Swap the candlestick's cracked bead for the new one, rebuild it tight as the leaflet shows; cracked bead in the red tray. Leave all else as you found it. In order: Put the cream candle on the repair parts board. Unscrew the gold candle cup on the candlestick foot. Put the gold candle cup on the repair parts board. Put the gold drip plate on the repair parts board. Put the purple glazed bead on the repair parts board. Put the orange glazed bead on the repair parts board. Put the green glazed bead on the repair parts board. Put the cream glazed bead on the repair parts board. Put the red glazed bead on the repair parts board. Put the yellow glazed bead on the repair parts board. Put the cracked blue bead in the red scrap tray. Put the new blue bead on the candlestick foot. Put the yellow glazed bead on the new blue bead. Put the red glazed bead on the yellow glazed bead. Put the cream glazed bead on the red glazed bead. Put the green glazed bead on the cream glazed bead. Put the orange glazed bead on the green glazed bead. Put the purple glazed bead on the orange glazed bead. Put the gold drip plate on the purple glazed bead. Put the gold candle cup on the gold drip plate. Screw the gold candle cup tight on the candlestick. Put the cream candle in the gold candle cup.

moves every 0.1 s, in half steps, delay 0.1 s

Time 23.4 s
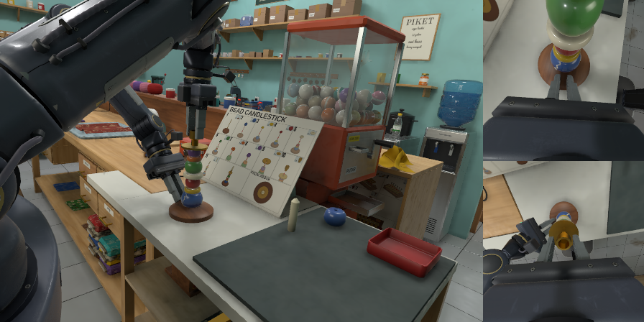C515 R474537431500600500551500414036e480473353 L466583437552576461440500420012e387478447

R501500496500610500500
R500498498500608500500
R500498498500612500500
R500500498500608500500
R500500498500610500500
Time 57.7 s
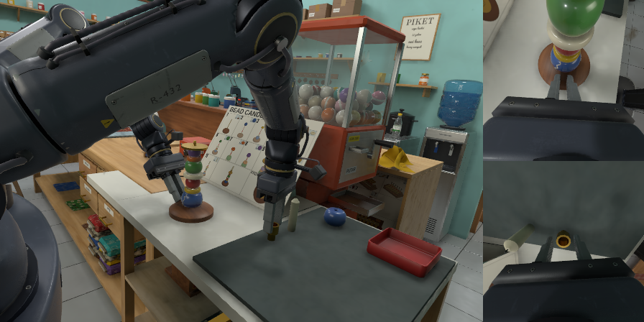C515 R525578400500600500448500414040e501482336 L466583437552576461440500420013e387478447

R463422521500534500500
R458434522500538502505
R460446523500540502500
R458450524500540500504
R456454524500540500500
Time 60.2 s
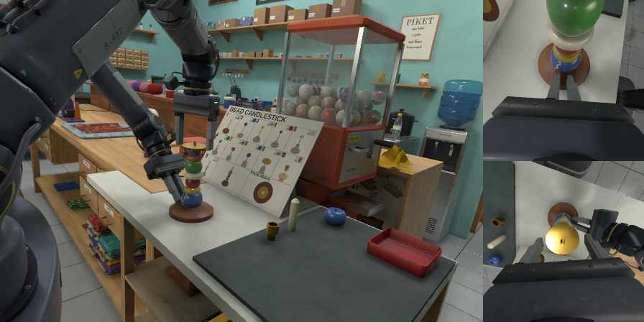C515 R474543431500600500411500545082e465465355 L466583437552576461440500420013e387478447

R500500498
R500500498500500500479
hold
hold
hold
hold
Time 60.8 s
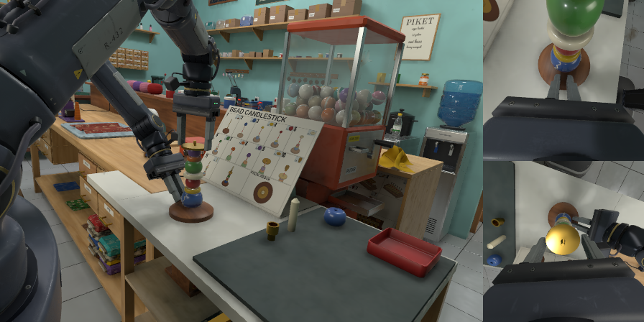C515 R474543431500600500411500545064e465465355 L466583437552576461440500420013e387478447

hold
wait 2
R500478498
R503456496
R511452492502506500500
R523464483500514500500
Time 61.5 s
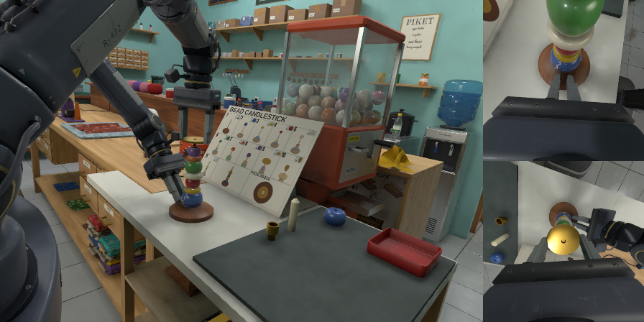C515 R474538431500600500411500546063e465464355 L466583437552576461440500420013e387478447

R540486473500524502500
R553508465500532502500
R562524460500536500500
R564532459500538500500
R560536460500538500500
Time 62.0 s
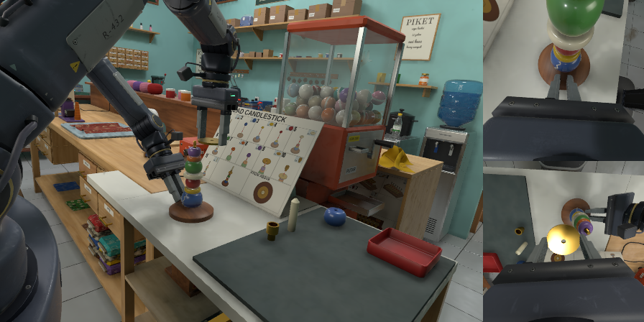C515 R487539423500600500426500567063e469462349 L466583437552576461440500420013e387478447

R563536458500538500500
R562536460500538500500
R564538459500538500500
R562538460500536498500
R562538460500538498500
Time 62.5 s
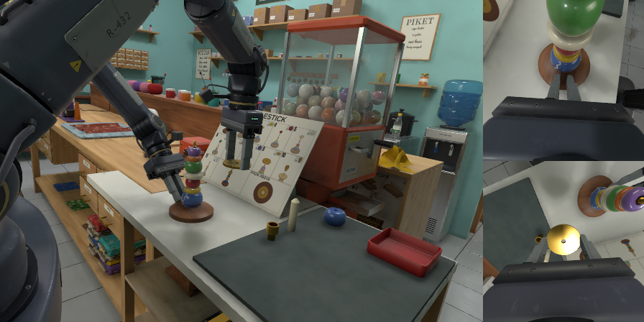C515 R504549413499600500454499589063e475463345 L466583437552576461440500420013e387478447

R560536460500538500500
R563538458500538500500
R562538460500538500500
R562536462500536500500
R562536460500538500500
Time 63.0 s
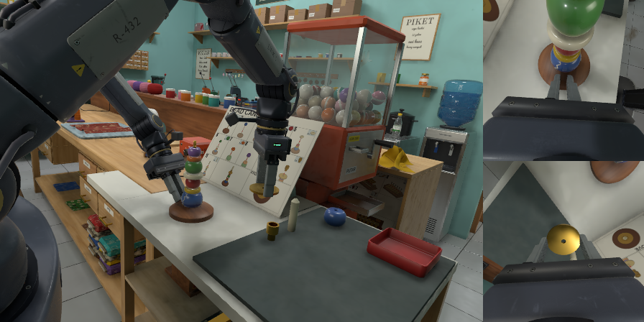C515 R520559403500600500487500599063e481466344 L467583437552576461440500420013e387478447

R563538458500538500500
R560540460500536500500
R562544460500538500500
R562554460500538498500
R556564464500534498500
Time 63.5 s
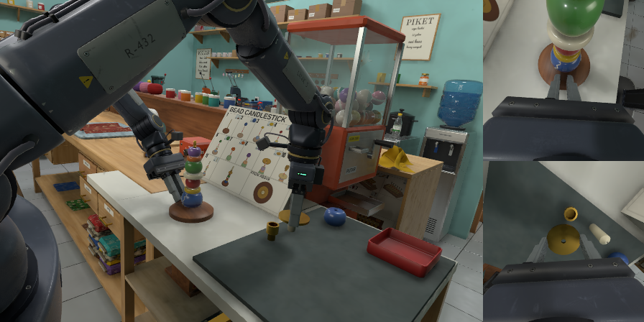C515 R537571393499600500521500598063e489473343 L467583437552576461440500420013e387478447

R542568472500526500500
R525562483500516500500
R509544493
R502528498
R500512500
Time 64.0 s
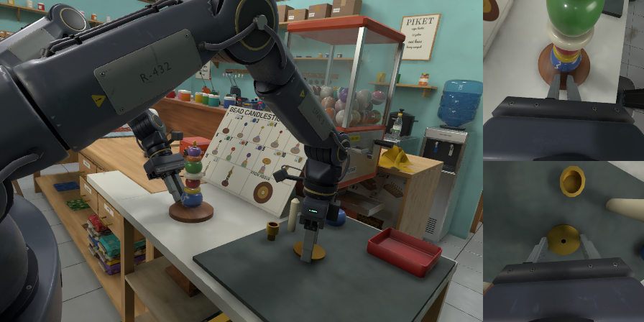C515 R545586388499600500537500593063e496483345 L467583437552576461440500420013e387478447

hold
hold
R500498500
hold
hold
hold
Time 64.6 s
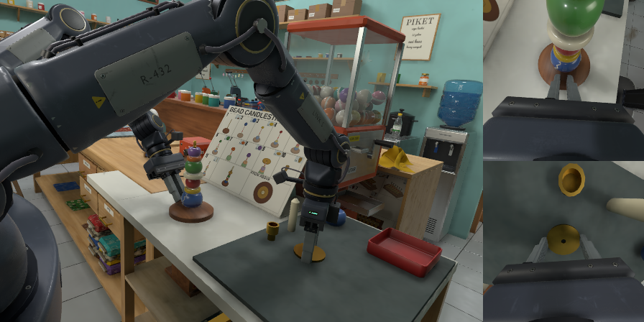C515 R545587388500600500537500593063e496484346 L467583437552576461440500420013e387478447

R498500498500500500517
hold
hold
hold
hold
R494486501502502502500
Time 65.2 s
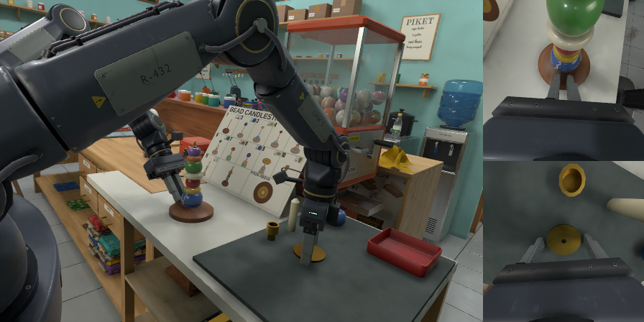C515 R545587388500600500537500593080e496484346 L467583437552576461440500420013e387478447

R485466504503504505496
R465444515509508509500
R439432528514516516492
R422432535517520521500
R415440540519522523496
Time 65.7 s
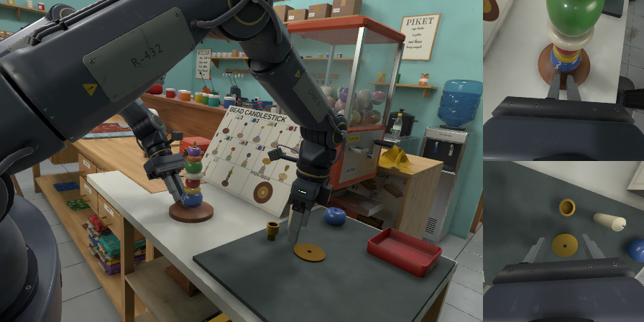C515 R535575392491599508545497589072e493476342 L467583437552576461440500420013e387478447

R413446540519524523500
R413446542519524525496
R413446542521522525500
R415446540521522525496
R413446542521524525500
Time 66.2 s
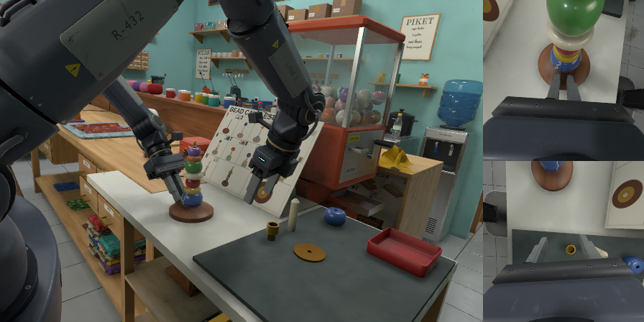C515 R513560403475592529564494577060e487465335 L467583437552576461440500420013e387478447

R415446542521524525496
R415448542521522523500
R415448544519522523495
R413456554519522523500
R414468563517520521496
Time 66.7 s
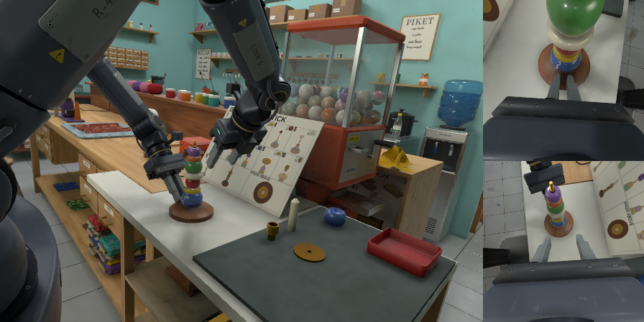C515 R490547415465578551580497560051e482458327 L467583437552576461440500420013e387478447

R424488566512514514500
R441508562507506507500
R463516549
R479512531
R490506517
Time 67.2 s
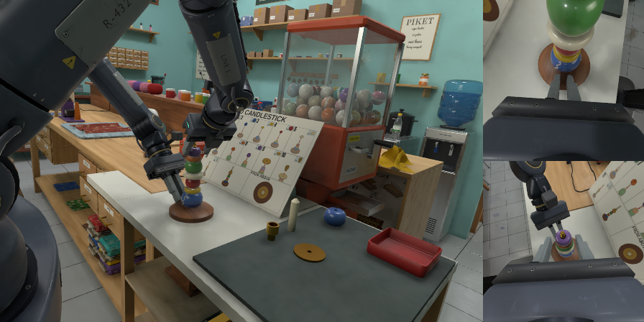C515 R474546431463571560585500553047e480459333 L467583437552576461440500420013e387478447

hold
R498500500
R500500498500500500479
hold
hold
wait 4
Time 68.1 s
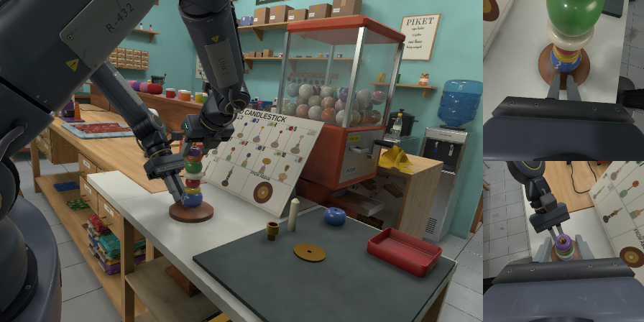C515 R473547432463571560585500553047e480460335 L467583437552576461440500420013e387478447

hold
hold
hold
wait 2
R498476498
R500452498
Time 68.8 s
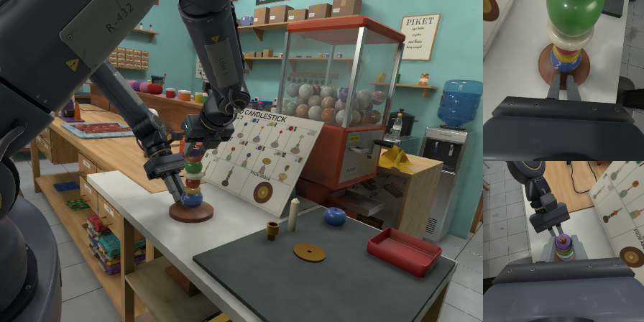C515 R473547432463571560585500553032e480460335 L467583437552576461440500420013e387478447

R500432498
R503430496
R512448484
R525478469
R541516451
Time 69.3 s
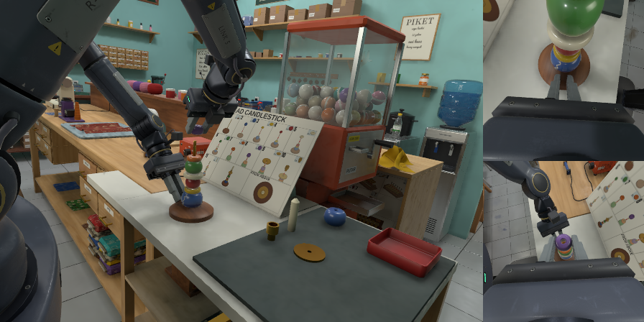C515 R475532430463571560585500553032e475454330 L467583437552576461440500420013e387478447

R549542440
R553558437
R553564437
R554566435
R554566435
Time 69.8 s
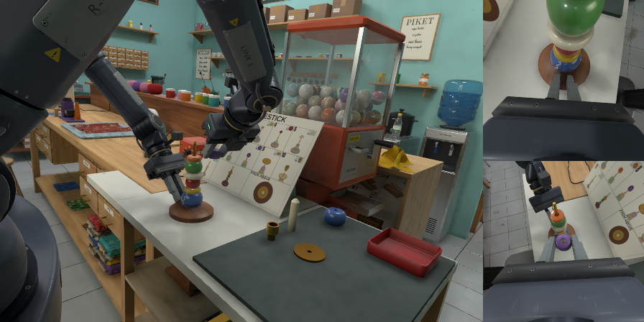C515 R489545415463571560585500553032e483457323 L467583437552576461440500420013e387478447

R552566435
R554568435
R551570437
R551572439
R546578444500502500500
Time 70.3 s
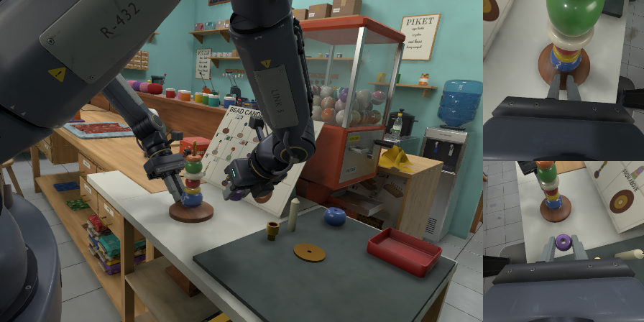C515 R503564398463571560585500553032e494464318 L467583437552576462440500420013e387478447

R539580453
R527576467
R515566482
R505544493
R500528498
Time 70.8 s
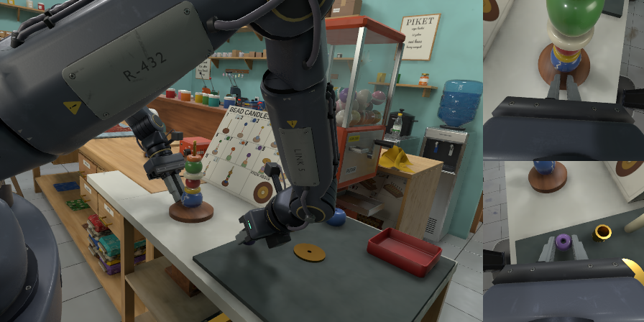C515 R511583389463570560585500552032e505477316 L467583437552576462440500420013e387478447

R498512500
hold
hold
R500498500
hold
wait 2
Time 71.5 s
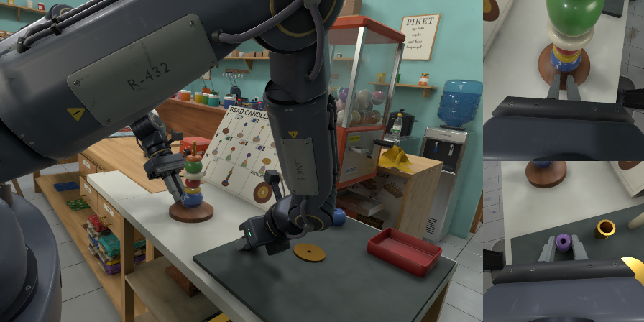C515 R511585389463571560585500552032e506480317 L467583437552576462440500420013e387478447

R498500498500500500513
hold
hold
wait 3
R498498500
R498484500
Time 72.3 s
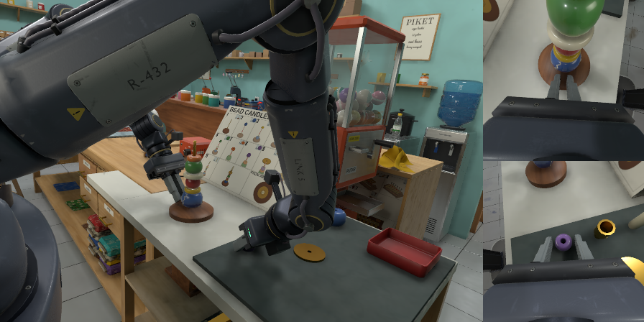C515 R511585389463571560585500552045e506480317 L467583437552576462440500420013e387478447

R498462502
R488438512500500500503
R472420526500500500505
R456418542
R446424555500498500508
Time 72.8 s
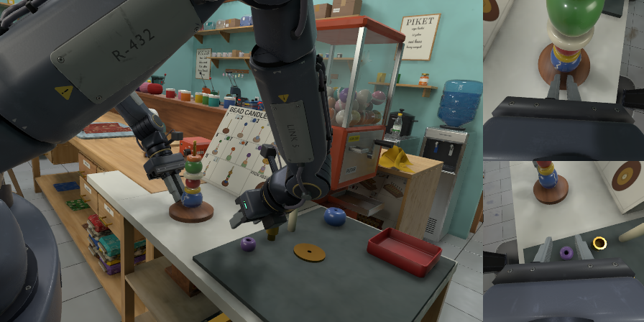C515 R507571393463571560585500552046e500471316 L467583437552576462440500420013e387478447

R441430560
R436432566
R436436566
R434440567
R433448573
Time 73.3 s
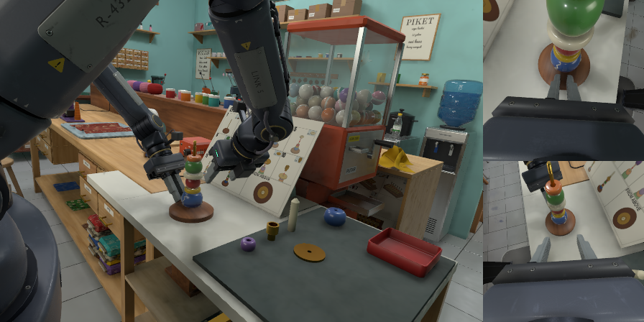C515 R491553410463571560585500553053e488461321 L467583437552576462440500420013e387478447

R434462578
R441486574
R448506569
R464516551
R479514533
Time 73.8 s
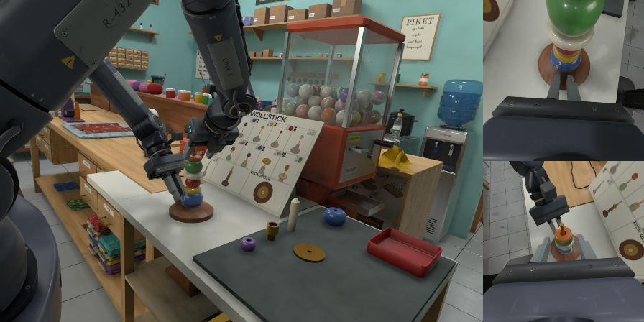C515 R475549429462571560585500553053e481459332 L467583437552576461440500420013e387478447

R490508515
hold
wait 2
R500500498500500500478
hold
hold
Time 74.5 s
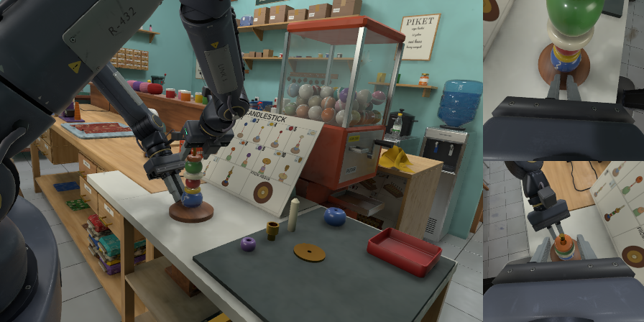C515 R473550432463571560585500553053e480461337 L467583437552576461440500420013e387478447

hold
hold
hold
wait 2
R500474500
R500446500
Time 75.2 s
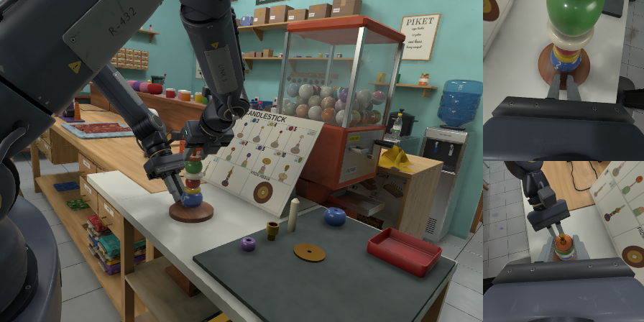C515 R473550432463571560585500553036e480461337 L467583437552576461440500420013e387478447

R498420498
R501412496
R506426485
R512456469
R522496447
